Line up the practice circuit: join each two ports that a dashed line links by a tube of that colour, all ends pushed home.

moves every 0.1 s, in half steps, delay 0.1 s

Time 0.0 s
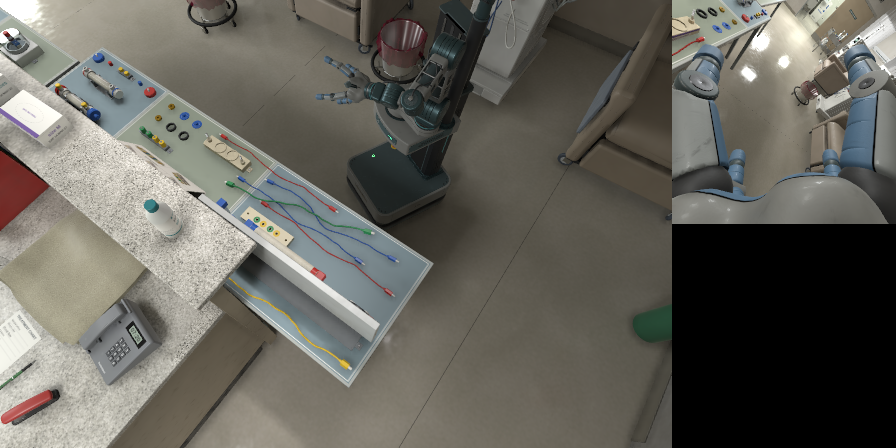C566 R488778524423529556560502580160t500407658i593500658m500593658r407500658e586741519

hold
B501500503
B504500510
B508500521
B513500532
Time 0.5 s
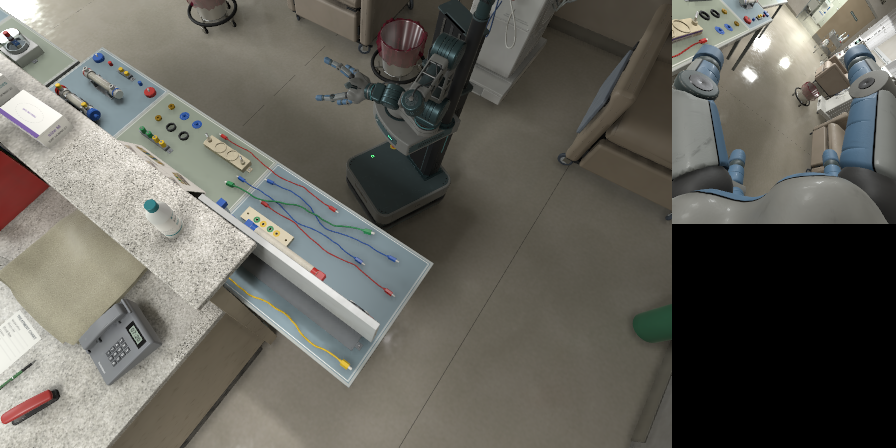C566 R488778522422529555558502581160t500407658i593500658m500593658r407500658e585741519

B517501541
B520501549
R501500499 B523501556
B526502563
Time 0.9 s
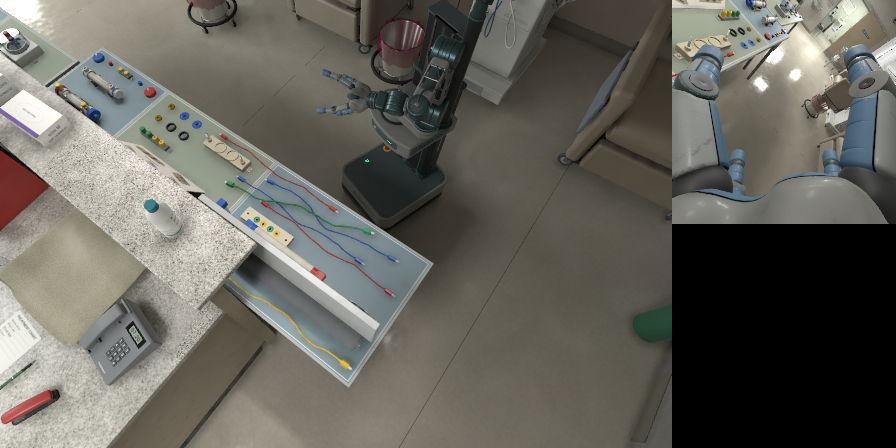C566 R487778507415529544547502588160t500407658i593500658m500593658r407500658e584741516

B529502570
B531502573
R499500499 B532502575
B532502579
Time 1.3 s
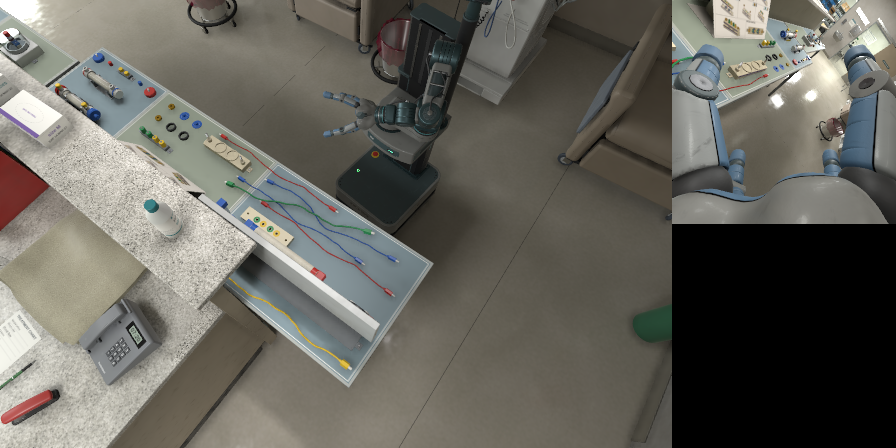C566 R490778482408529525527502596160t500407658i593500658m500593658r407500658e583741512

B533503580
B533503579
R500500500 B532503576
B530502572
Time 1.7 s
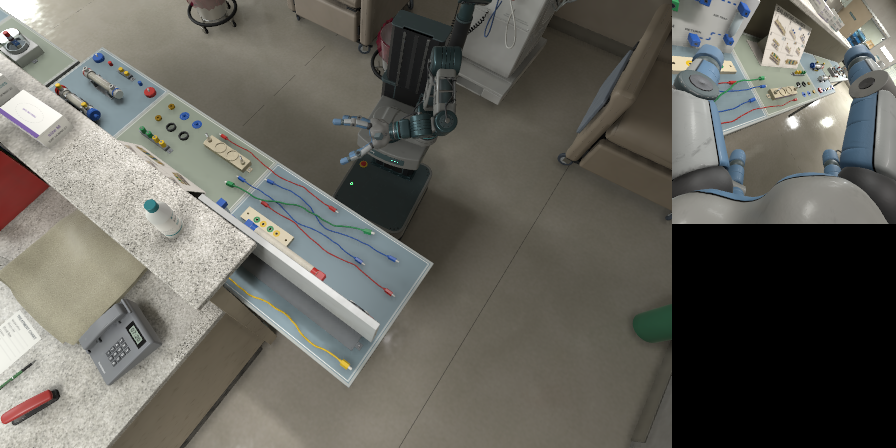C566 R499778455404529502503502600160t500407658i593500658m500593658r407500658e582741507

B529502567
B526502562
B523502557
B520501549
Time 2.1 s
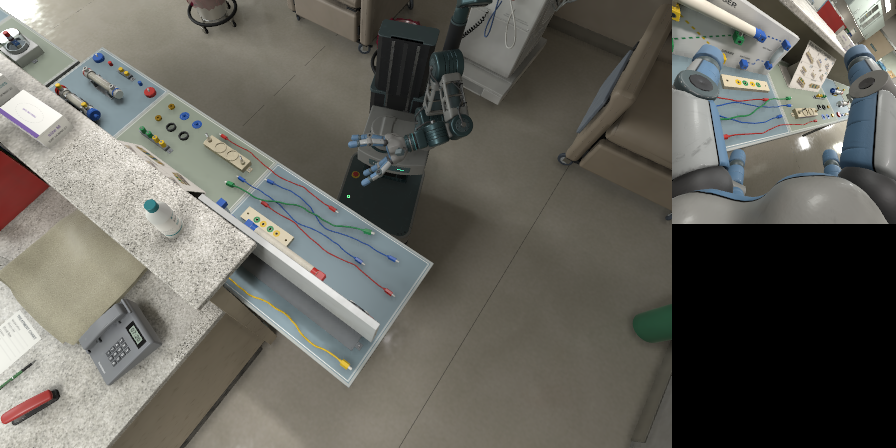C566 R512778434406529483482502598160t500407658i593500658m500593658r407500658e582741502

B517501539
B513501530
R499500501 B509501522
B505501512
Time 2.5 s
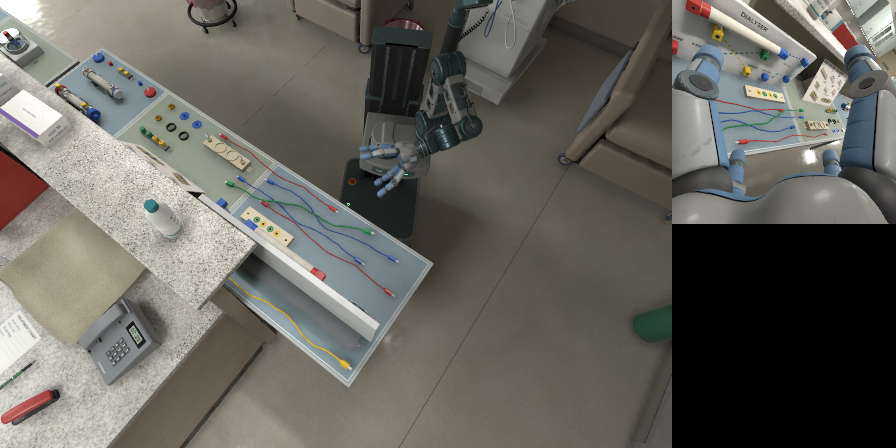C566 R520778425408529472472502596160t500407658i593500658m500593658r407500658e583741499

R497500500
hold
hold
hold
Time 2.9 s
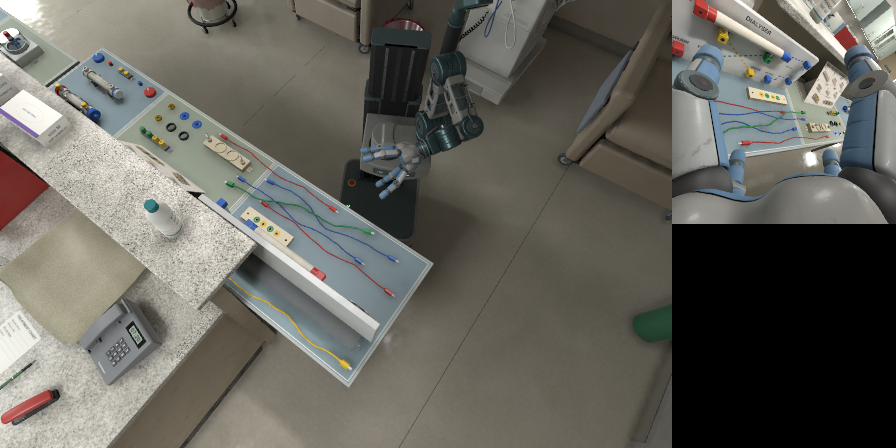C566 R521778424409529471470502596160t500407658i593500658m500593658r407500658e583741499

B500500500
R500490500e500490500
R500476500e500476500
R500460500e500462500
R500448500e499456501
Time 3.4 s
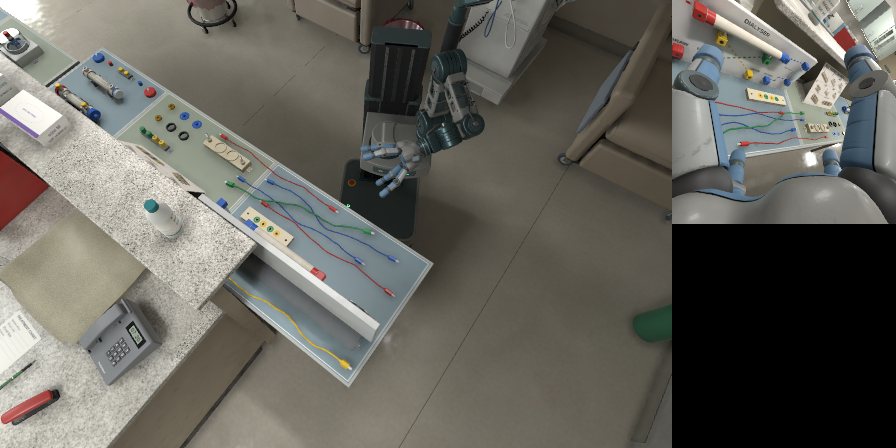C566 R521774424409529471470502596160t500407658i593500658m500593658r407500658e583739499

R500446500e499454501
R497450500e500456500
R497456500e500456500
R500458500e500456500
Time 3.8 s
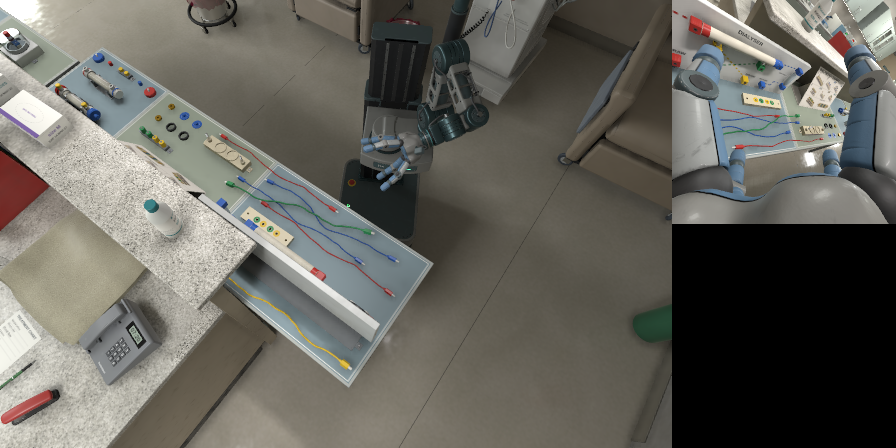C566 R521764423409529471470502596160t500407658i593500658m500593658r407500658e583729499

R500462500e501456499
R500472500e502458496
R500486500
hold
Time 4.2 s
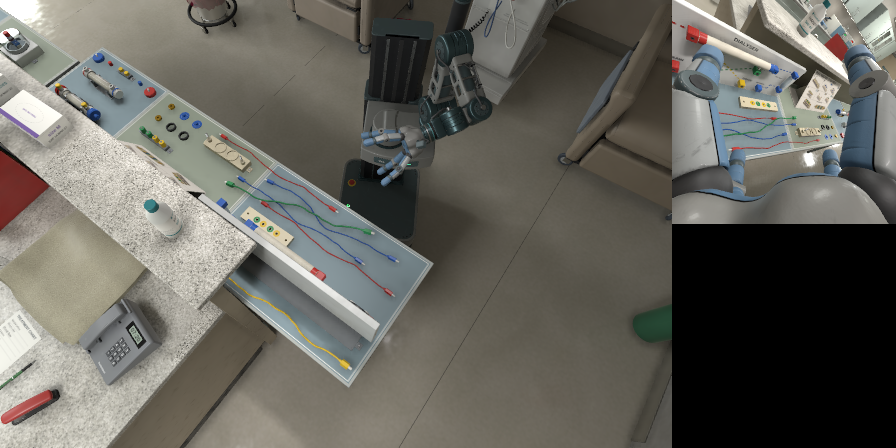C566 R521757424409529471470502595160t500407658i593500658m500593658r407500658e583720499

hold
hold
hold
Rt500507499i501500498m500501498r499500498
Rt500519504i489500503m500489503r511500503
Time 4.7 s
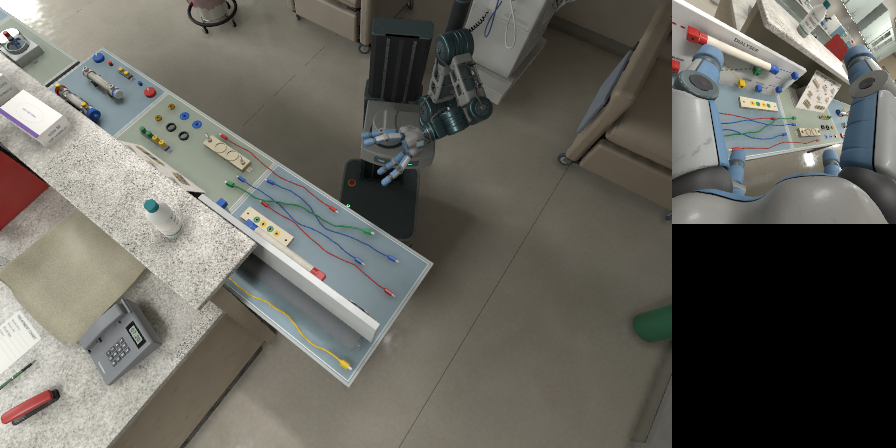C566 R521757423409529471470502595160t500407658i593500658m500593658r407500658e583720499

Rt500536506i486500504m500478506r522500506
Rt500538503i483500504m500478506r522500506
Rt500530499i487500502m500478504r522500504
Rt500519496i490500501m500481502r523500502
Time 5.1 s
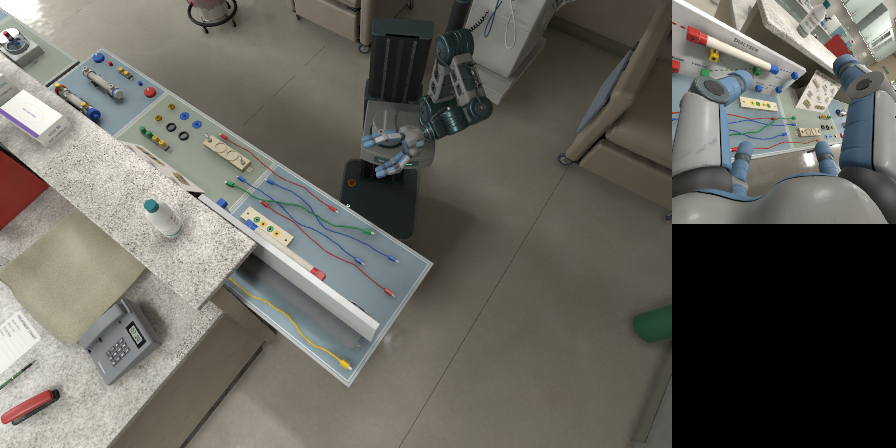C566 R521757423409529471470502595109t500445662i579500661m500574663r426500663e583720499

Rt500512496i491500500m500484501r523500501
Ri491500500m500488500r522500500
Ri492500500m500491499r522500498
Ri492500499m500493498r522500496
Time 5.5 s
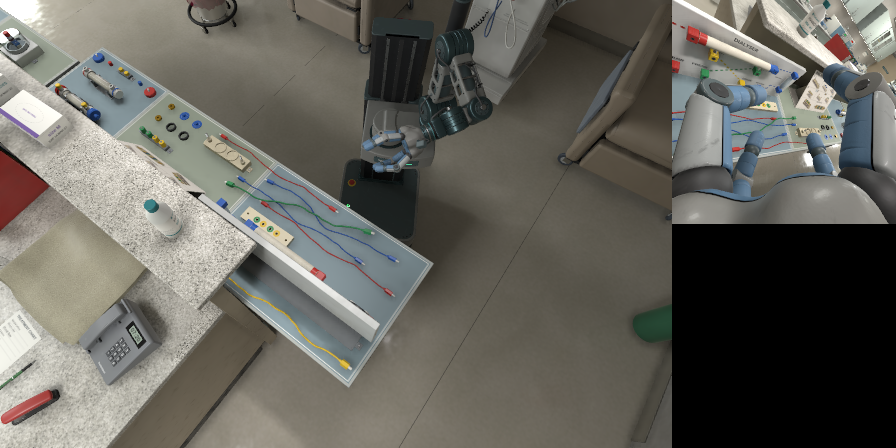C566 R521757423409529471470502595076t500461658i568500661m500556664r452500664e583720499

Ri493500499m500494498r522500496
Ri493500499m500494498r521500494
Ri493500498m500493497r520500492
Ri480500498m500493497r520500491
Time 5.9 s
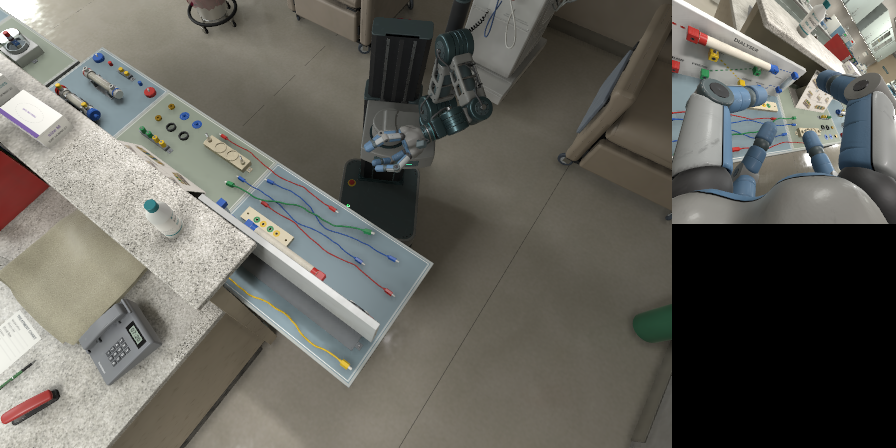C566 R521757423409529471470502595068t500461658i560500660m500548662r477500659e583720499

Ri489500502m500493497r519500490
Ri479500497m500494498r518500489
Ri479500496r517500488
Ri479500495m500498499r516500487
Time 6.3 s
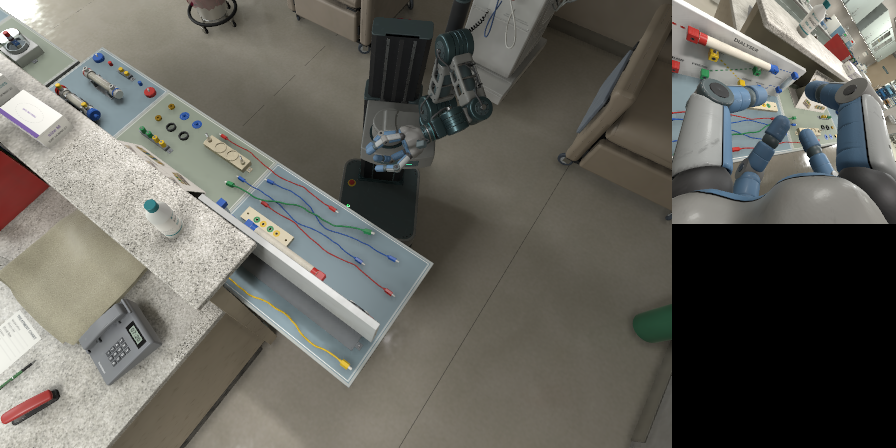C566 R521757423409529471470502595060t500461658i542500659m500540658r499500647e583720499

Ri480500493r515500486
Ri481500492r514500485
Ri481500491r512500485
Ri482500490r509500487
